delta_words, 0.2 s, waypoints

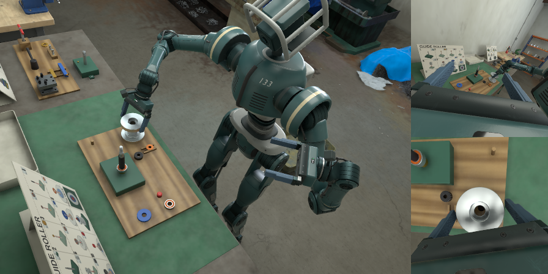R -156 996 993, -26 92 -29, -75 0 66, 110. L 294 672 593, -96 7 26, 25 -6 97, 110. Base. Camera 1095, 11 72 69, 99 -15 0

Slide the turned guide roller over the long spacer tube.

R down 2
